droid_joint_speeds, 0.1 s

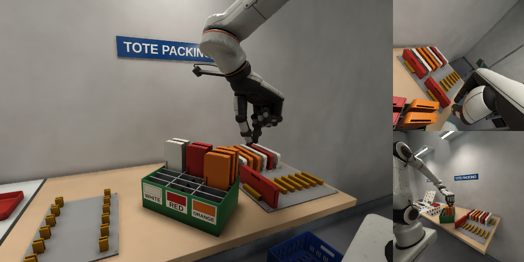R joints -8 1 121 -66 90 89, 462 -86 238, -10 -4 -99, -5 -100 4, 0, tips 22 53 175, 23 79 177, 9 62 104, -14 57 92, -30 56 83. Torso joints 542. Base. Camera 146 399 395, 74 -63 -24, -64 -77 2

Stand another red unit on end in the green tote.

[0.42, -0.07, 0.37, 0.12, -0.40, 0.56, 0.97, 0.000, 0.000, 0.000, 0.000, 0.000, 0.000, 0.000, 0.000, 0.000, 0.000, 0.000, 0.000, 0.000, 0.000, 0.000, 0.000, 0.000, 0.000, 0.00]
